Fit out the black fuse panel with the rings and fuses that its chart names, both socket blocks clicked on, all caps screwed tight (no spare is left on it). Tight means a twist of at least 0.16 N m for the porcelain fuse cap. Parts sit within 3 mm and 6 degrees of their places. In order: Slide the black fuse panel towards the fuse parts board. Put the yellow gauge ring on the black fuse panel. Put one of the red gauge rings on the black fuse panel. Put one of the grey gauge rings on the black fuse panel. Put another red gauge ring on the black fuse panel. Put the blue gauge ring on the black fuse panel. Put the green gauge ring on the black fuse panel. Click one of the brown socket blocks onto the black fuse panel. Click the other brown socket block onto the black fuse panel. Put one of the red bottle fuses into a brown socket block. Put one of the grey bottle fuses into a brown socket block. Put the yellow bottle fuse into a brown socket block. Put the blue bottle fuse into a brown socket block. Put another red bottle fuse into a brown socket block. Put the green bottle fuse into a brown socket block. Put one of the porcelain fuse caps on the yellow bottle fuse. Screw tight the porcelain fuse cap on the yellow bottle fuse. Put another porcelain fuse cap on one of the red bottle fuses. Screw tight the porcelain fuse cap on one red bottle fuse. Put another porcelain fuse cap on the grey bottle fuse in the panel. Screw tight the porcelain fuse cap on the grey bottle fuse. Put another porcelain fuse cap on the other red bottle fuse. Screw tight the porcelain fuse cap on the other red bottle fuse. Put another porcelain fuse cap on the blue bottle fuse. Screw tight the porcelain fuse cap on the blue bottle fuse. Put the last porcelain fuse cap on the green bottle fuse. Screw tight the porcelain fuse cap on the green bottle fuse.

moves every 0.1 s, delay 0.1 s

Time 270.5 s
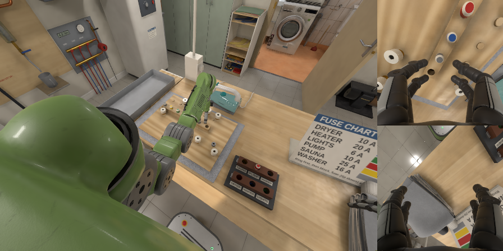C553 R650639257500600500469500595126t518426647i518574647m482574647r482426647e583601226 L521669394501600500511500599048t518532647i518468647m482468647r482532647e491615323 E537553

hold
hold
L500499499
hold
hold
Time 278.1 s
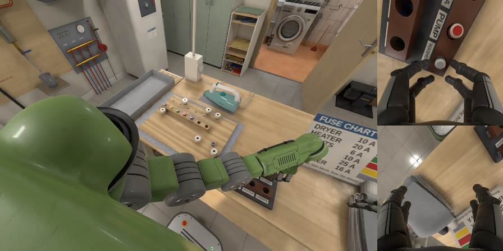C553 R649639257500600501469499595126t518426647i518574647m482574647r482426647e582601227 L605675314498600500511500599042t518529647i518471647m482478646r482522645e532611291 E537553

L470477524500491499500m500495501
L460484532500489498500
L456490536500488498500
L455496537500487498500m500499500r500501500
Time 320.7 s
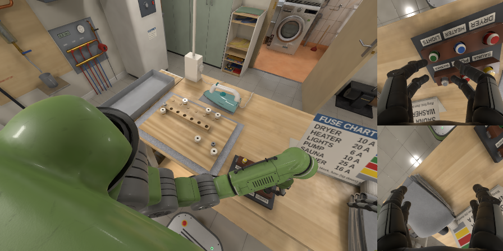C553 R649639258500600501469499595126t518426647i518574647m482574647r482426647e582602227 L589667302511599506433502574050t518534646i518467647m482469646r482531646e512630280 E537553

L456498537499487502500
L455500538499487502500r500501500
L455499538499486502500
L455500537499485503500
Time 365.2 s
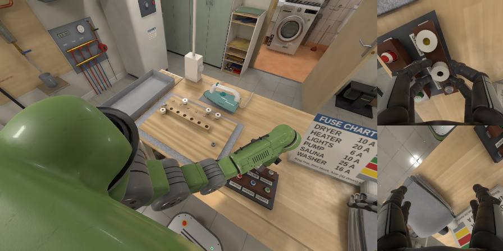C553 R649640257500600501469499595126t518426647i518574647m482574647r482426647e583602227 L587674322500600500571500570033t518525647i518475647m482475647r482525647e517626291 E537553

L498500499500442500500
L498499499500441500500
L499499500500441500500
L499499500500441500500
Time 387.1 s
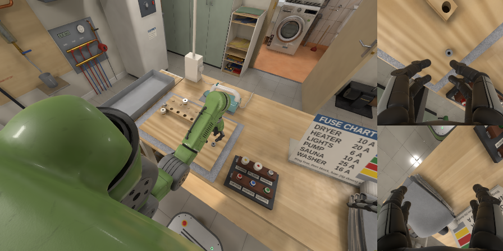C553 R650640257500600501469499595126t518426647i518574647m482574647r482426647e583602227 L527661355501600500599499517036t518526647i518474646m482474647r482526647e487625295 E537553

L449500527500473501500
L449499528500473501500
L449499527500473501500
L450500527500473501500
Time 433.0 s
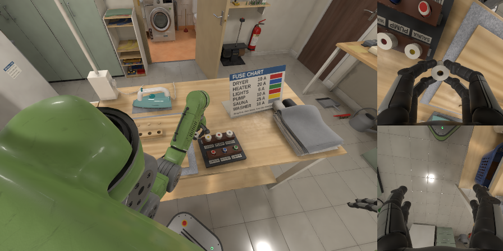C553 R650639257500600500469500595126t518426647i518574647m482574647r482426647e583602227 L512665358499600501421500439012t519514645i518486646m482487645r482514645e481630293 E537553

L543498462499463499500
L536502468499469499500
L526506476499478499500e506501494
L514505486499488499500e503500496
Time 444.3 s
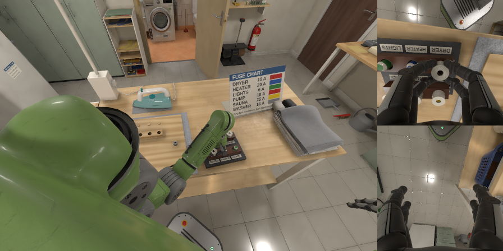C553 R650640257500600500469500595126t518426647i518574647m482574647r482426647e583602227 L533674340500600499401500484012t519514646i518486646m482487646r482514646e483633286 E537553

L499499500500556500500
L499499500500556500500
L498499500500556499500
L499499500500556500500
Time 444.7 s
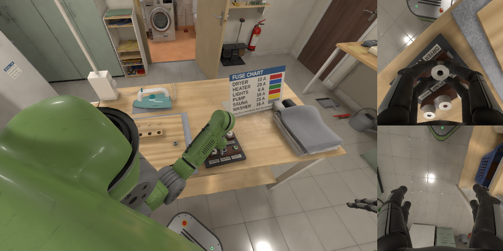C553 R650640257500600500469499595126t518426647i518574647m482574647r482426647e583602227 L533674341500600500419500559012t519514646i518486646m482486646r482514646e483630285 E537553

L499499500500555500500
L499499499500556500500
L498499500500556499500
L499499500500556499500
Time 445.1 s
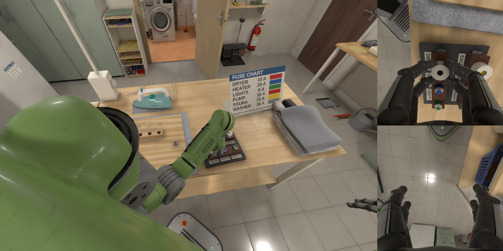C553 R650640257500600500469499595126t518426647i518574647m482574647r482426647e583602227 L533674341499600499485500599012t519514646i518486646m482486646r482514646e483627285 E537553

L499499500501555500500
L499499499501556500500
L498499500500556500500
L499499500500556500500
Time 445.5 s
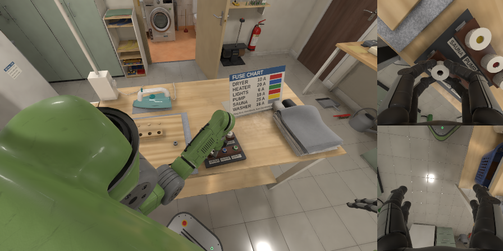C553 R650640257500600501469499595126t518426647i518574647m482574647r482426647e583602227 L533674341499600500560500580012t519514646i518486646m482486646r482514646e482624284 E537553

L499499500500555499500
L498499500500555499500
L499499500500556499500
L499499500500556500500
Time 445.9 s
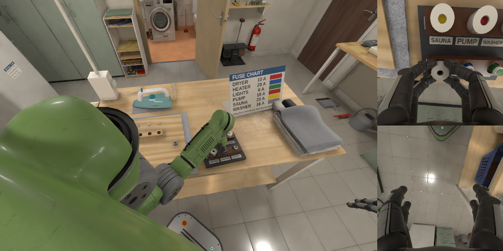C553 R650640257500600500469499595126t518426647i518574647m482574647r482426647e583602227 L533674341500600500599500514012t519514646i518486646m482486646r482514646e482620284 E537553

L499499500500556500500t500494498r500490496
L499499500500556499500
L499499500500552499500
L499499500500534500500i500510496m500511496
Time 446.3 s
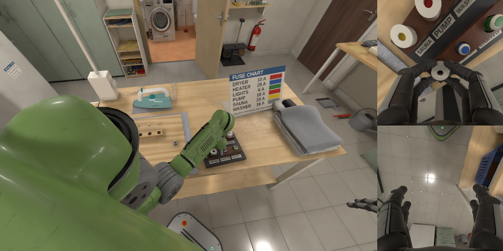C553 R650640257500600500469499595126t518426647i518574647m482574647r482426647e583602227 L533674341500600500580500439012t519514646i518486646m482486646r482514646e482617284 E537553

L499499499500514500500
Lt499495498i500508497m500508497r500493497
Lt499497499i500506498m500506498r500495498
hold
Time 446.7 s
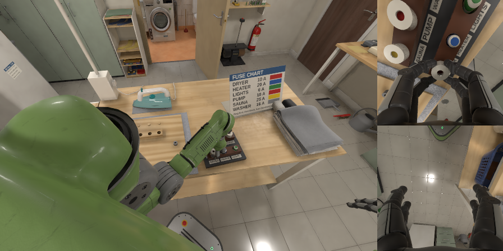C553 R650640257500600500469500595126t518426647i518574647m482574647r482426647e583602227 L533674341500600500558500418013t519515646i518486646m482486646r482515646e481616283 E537553

hold
hold
L498499499
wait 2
Lt500495498m500507497r500493497
L498498499t500499498i500503498m500503498r500497498
Lt499505500i500496500m500495500r500504500
Lt499509501i500491501m500490501r500509501
L499498499t499509501i500490501m500489501r500509501
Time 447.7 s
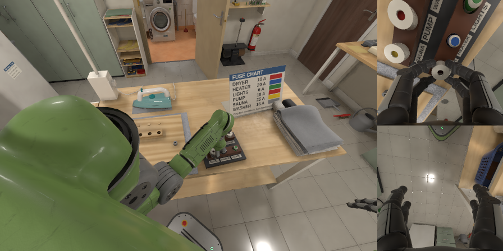C553 R650640257500600500469500595126t518426647i518574647m482574647r482426647e583602227 L533674340500600500558500419019t519518646i518483646m482484646r482517646e481616283 E537553

L499499499501496500500
L499500499500478500500t500502500i500497500m500497500r500503500
L499500500500458500500r500501500
L499500500500447500500
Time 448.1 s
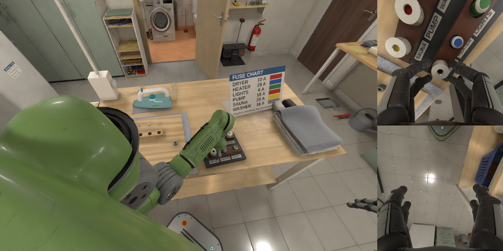C553 R650640257500600501469499595126t518426647i518574647m482574647r482426647e583602227 L533674341500600500573500432034t518525647i518475647m482475647r482525647e481617284 E537553

L499499500500444500500
L499499499500444500500t500499500
L499499500500444500500
L499500500500445500500
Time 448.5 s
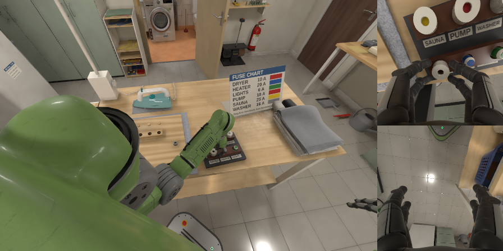C553 R650640257500600500469499595126t518426647i518574647m482574647r482426647e583602227 L533674341500600500600500503033t518525647i518475647m482475647r482525647e481620284 E537553

L499500499500444500500
L499500499500444500500
L499500500500444500500
L499499500500445500500
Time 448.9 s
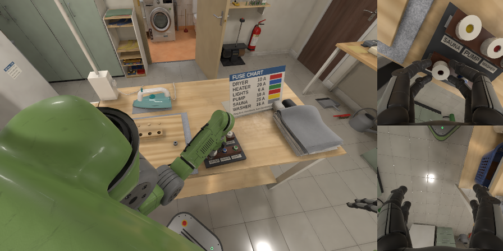C553 R650640257500600501469499595126t518426647i518574647m482574647r482426647e583602227 L533674341500600500568500574033t518524647i518475647m482475647r482525647e482624284 E537553

L499499500500444500500
L499499499500444500500
L499500499499444500500e502505502
L499500499499445500500
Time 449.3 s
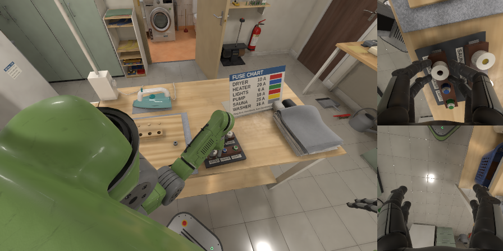C553 R650640257500600501469499595126t518426647i518574647m482574647r482426647e583602227 L533674341500600500495500600033t518524647i518475647m482475647r482525647e482627285 E537553

L499500500500445500500
L499500500500444500500
L499499500500444500500
L499499499499445500500
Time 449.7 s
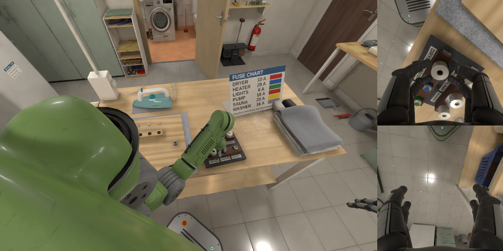C553 R650640257500600501469499595126t518426647i518574647m482574647r482426647e583602227 L533674341500600500425500566033t518524647i518475647m482475647r482525647e483630285 E537553

L499499499500445500500
L499500500500444500500
L499500500500444500500
L499499500500445500500
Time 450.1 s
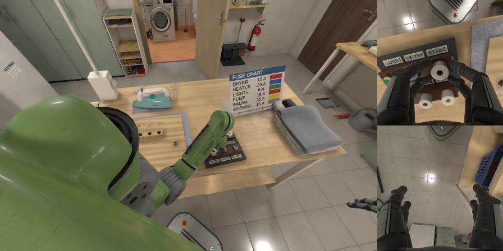C553 R650640257500600501469499595126t518426647i518574647m482574647r482426647e583602227 L533674341500600500400500494033t518524647i518475647m482475647r482525647e483633286 E537553

L499499499499445500500e501503503
L499500499499444500500e500501502
L498500500500444500500e500500501
L498500500500445500500
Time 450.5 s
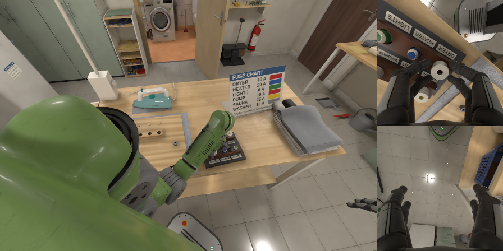C553 R650640257500600500469499595126t518426647i518574647m482574647r482426647e583602227 L533674341500600500434500425033t518524647i518475647m482475647r482525647e484635286 E537553

L499499499500448500500
L499499499500466500500
hold
L499500500500498500500
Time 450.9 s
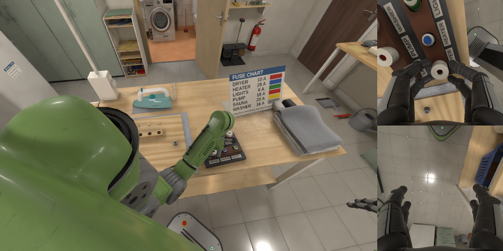C553 R650640257500600500469499595126t518426647i518574647m482574647r482426647e583602227 L533674341500600500488500401033t518524647i518475647m482475647r482525647e484637287 E537553

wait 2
Lt500497500i500503500m500503500r500497500
Lt500495500i500509500m500506500r500491500
Lt500495500i500505500r500495500
L499500500t500495500i500505500m500506500r500495500
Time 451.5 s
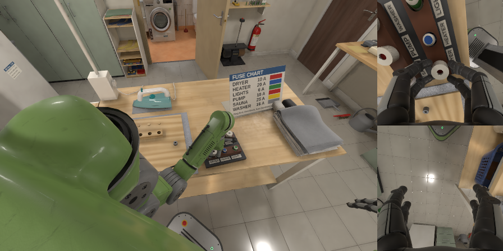C553 R650640257500600500469499595126t518426647i518574647m482574647r482426647e583602227 L533674341500600500488500401027t518521647i518478647m482478647r482522647e484637287 E537553

Lt500495500i500504500m500506500r500496500
Lt500496499i500507498m500506498r500493498
Lt500492496i500512495m500511495r500488495
L499500499500503500500t500491496i500513495m500511495r500488495
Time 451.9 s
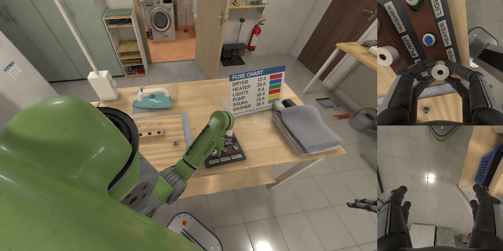C553 R650640257500600501469499595126t518426647i518574647m482574647r482426647e583602227 L533674341500600500488500401017t518517647i518484647m482484647r482516647e484637287 E537553

L499499499501522500500
L499499499500542499500
L499499499500554499500i500512495
L499499499500556500500t500492496i500515494m500512495r500488495
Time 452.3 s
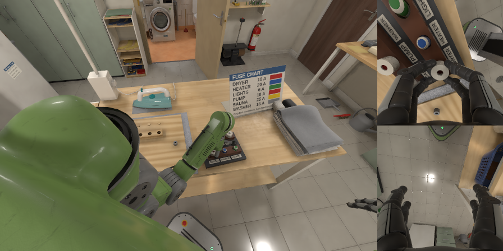C553 R650640257500600500469500595126t518426647i518574647m482574647r482426647e583602227 L533674340500600500460500408014t518515646i518485646m482486645r482514645e484636286 E537553

L499499499500556500500t500490496i500517493m500514494r500486494
L499499499500556500500t500489495i500518492m500516493r500484493
L499499499500556500500t500490496
L499499499500555500500i500518492m500515494
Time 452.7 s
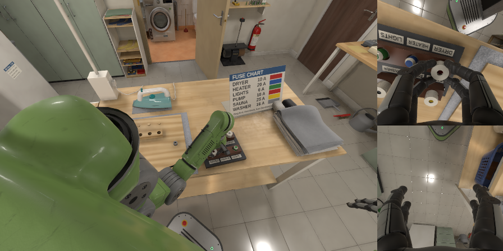C553 R650640257500600500469500595126t518426647i518574647m482574647r482426647e583602227 L533675340500600500406500465013t519514645i518485646m482487645r482513645e483633286 E537553

L499499499500556499500
L498499499500556499500
L498498499500556500500
L498499499500555500500
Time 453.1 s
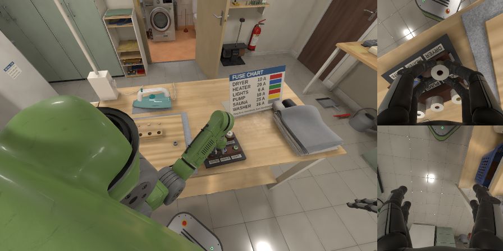C553 R650640257500600500469500595126t518426647i518574647m482574647r482426647e583602227 L533675341500600499409501542013t519514645i518485646m482487645r482513645e483631285 E537553

L498499499501556500500
L498499499501556500500
L498499499500556500500
L498499499500556500500
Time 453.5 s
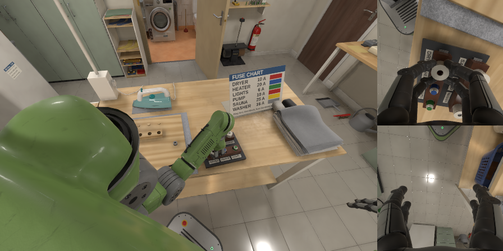C553 R650640257500600500469499595126t518426647i518574647m482574647r482426647e583602227 L533675341500600500466500594013t519514645i518485646m482487645r482513645e482628285 E537553

L498499500500556500500
L498499500500556500500
L497499500500556500500
L497499500500556499500
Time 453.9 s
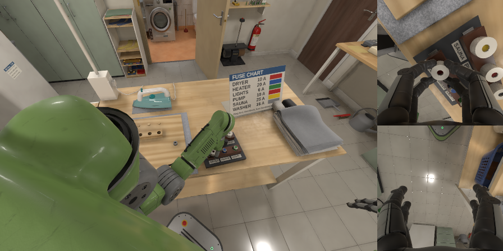C553 R650640257500600500469499595126t518426647i518574647m482574647r482426647e583602227 L533675341499600500543501590013t519514645i518486646m482487645r482513645e482625284 E537553

L498499500500556499500
L498499500500555500500
L498499500501556500500
L498499500500556499500
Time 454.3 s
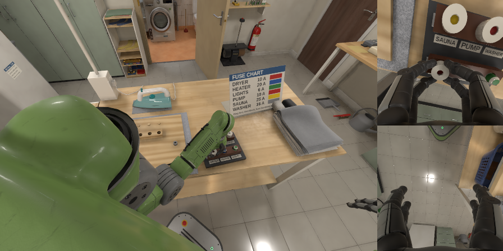C553 R650640257500600501469499595126t518426647i518574647m482574647r482426647e583602227 L533675340499600500594501533013t519514645i518486646m482487645r482513645e482622284 E537553

L498498500500556499500
L498499500500556500500
L499499500501556500500
L499499500500552500500
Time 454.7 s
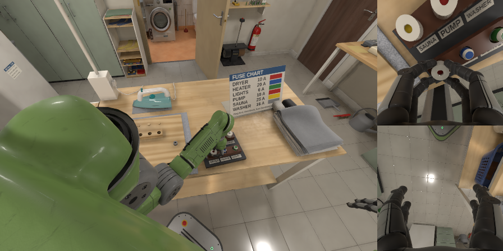C553 R650640257500600500469499595126t518426647i518574647m482574647r482426647e583602227 L533675340500600500590500456013t519514645i518486646m482487645r482513645e481618283 E537553

L499498500500534499500
hold
L499498500500502500500t499492497i501515494m501511496r501487495
Lt499494498i501512495m501508497r501490496
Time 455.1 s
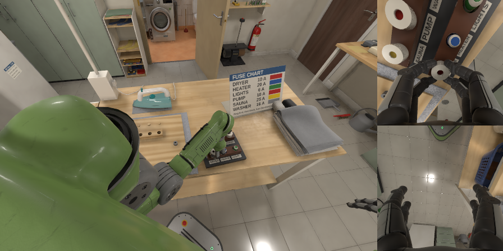C553 R650640257500600500469499595126t518426647i518574647m482574647r482426647e583602227 L533675341500600500557500418013t519514645i518486646m482487645r482513645e481617283 E537553

Li501512495m501508497r501490496
Li501512495m501508496r501490496
Li501512495m501508496r501489496
Li501512495m501508496r501489496
L499498500i501512495m501508497r501489496
hold
Li501512495m501508497r501489496
Li501512495m501508497r501489496
Li501512495m501508497r501489496
Lt500496499i501506498m501504499r501494498
L499497500t500499500i500501500m500501500r500499500
Lt500501500i500499500m500499500r500501500
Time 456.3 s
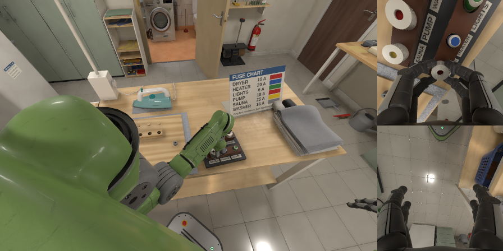C553 R650640257500600500469499595126t518426647i518574647m482574647r482426647e583602227 L533675341500600500558500418014t519515646i518485646m482486646r482514646e481616284 E537553

Lt500502500i500499500m500499500r500501500
Lt500502499i500498499m500498499r500502499
Lt500502499i500497499m500497499r500502499
L499499500500488500500t500506500i500493500m500492500r500508500e500499500
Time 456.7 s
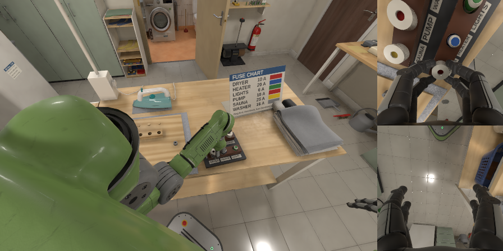C553 R650640257500600500469499595126t518426647i518574647m482574647r482426647e583602227 L533675341500600500558500418018t519518646i518483646m482484646r482517646e481616284 E537553

L499500500500467500500r500509501
L499500499500450500500i500495501m500494501r500506501
L498500499500444500500r500502500
L499500499500443500500
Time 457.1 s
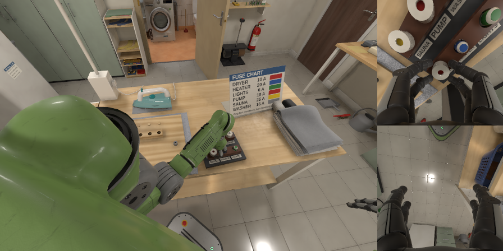C553 R650640257500600500469499595126t518426647i518574647m482574647r482426647e583602227 L533675341500600500585500447030t519523646i518477646m482477646r482525647e481618284 E537553

L499500499500443500500t500501500
L499500499500443500500
L499500499500443500500
L499499500500443500500
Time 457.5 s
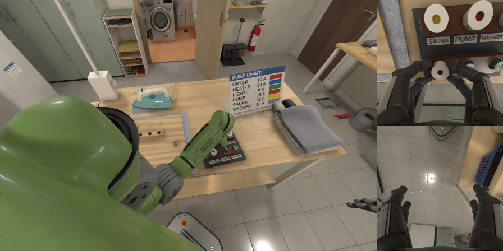C553 R650640257500600500469499595126t518426647i518574647m482574647r482426647e583602227 L533675341500600500597500524032t519524646i518476646m482476646r482525646e482621284 E537553

L499499500500443500500
L498500500500443500500
L499500500500443500500
L499500499500443500500
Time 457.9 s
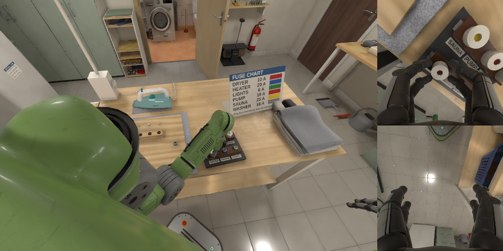C553 R650640257500600500469499595126t518426647i518574647m482574647r482426647e583602227 L533675341500600500549500587033t519525646i518476646m482476646r482525646e482625284 E537553

L499499499499443500500
L499499499499443500500
L499499500500444500500e502505502
L499500500500455500500
